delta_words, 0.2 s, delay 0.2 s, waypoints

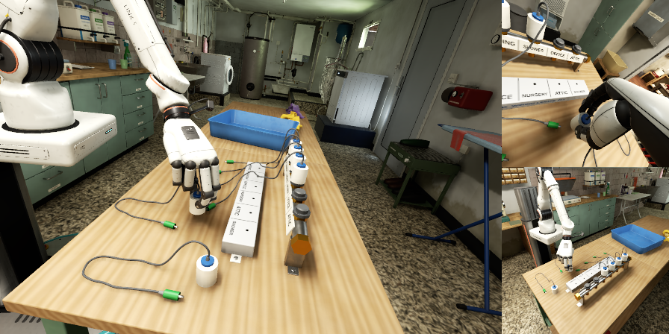R -95 343 540, 1 100 -1, 62 -1 -78, 31, tips 22 41 176, 33 93 178, 8 95 178, -14 59 81, -31 59 73. Base. Camera 421, 5 42 91, 99 -12 0

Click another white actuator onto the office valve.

R right 2 up 99 away 1 tipaway 0 close 14t505547480i497477492m499476490r499503498l501500500 B500500500
